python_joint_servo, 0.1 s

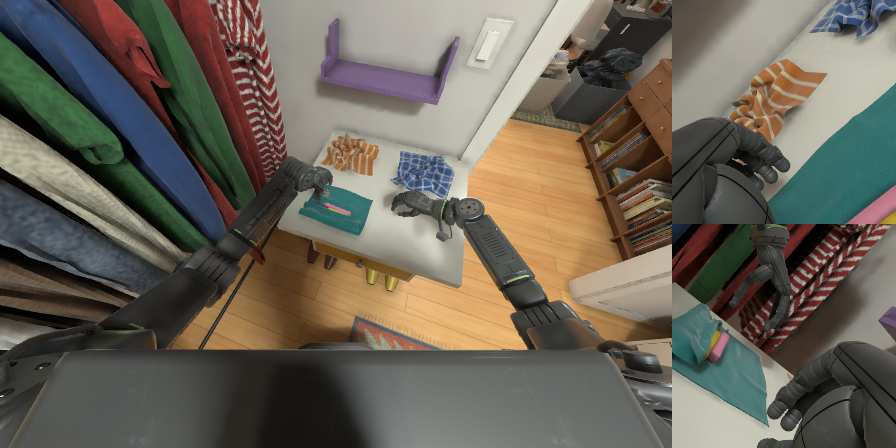R joints 17 35 -21 79 102 -48 -75, 547 -182 878, 28 41 -87, 49 72 50, 14, tips 12 26 104, 18 53 106, 4 53 105, -10 53 102, -23 55 92. L joints 37 11 -39 77 23 -60 10, 617 57 891, 8 -4 -100, -90 43 -9, 59, tips 13 -4 105, 18 -76 106, 4 -75 105, -10 -75 102, -23 -76 91. Torso joints 798. Base. Head 0 57. Camera 124 26 1457, 54 -1 -84, 0 -100 2
right.servo_j([0.295, 0.615, -0.360, 1.372, 1.785, -0.840, -1.305])
right.gripper.move(0.014)
right.move_thumb(0.012, 0.026, 0.104)
right.move_index(0.018, 0.053, 0.106)
right.move_middle(0.004, 0.053, 0.105)
right.move_ring(-0.010, 0.053, 0.102)
right.move_little(-0.023, 0.055, 0.092)
left.servo_j([0.648, 0.195, -0.682, 1.347, 0.399, -1.044, 0.174])
left.gripper.move(0.059)
left.move_thumb(0.013, -0.004, 0.105)
left.move_index(0.018, -0.076, 0.106)
left.move_middle(0.004, -0.075, 0.105)
left.move_ring(-0.010, -0.075, 0.102)
left.move_little(-0.023, -0.076, 0.091)
torso.move(0.798)
base.move(0.000, 0.000, 0.000)
head.move(0.001, 1.000)

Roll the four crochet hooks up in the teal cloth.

right.servo_j([0.297, 0.613, -0.361, 1.369, 1.785, -0.840, -1.306])
right.move_middle(0.004, 0.053, 0.106)
right.move_ring(-0.011, 0.053, 0.102)
right.move_little(-0.024, 0.055, 0.092)
left.servo_j([0.600, 0.179, -0.698, 1.432, 0.302, -1.129, 0.292])
left.gripper.move(0.081)
left.move_thumb(0.013, 0.011, 0.103)
left.move_index(0.018, -0.089, 0.104)
left.move_middle(0.004, -0.089, 0.105)
left.move_ring(-0.010, -0.090, 0.102)
left.move_little(-0.023, -0.085, 0.088)
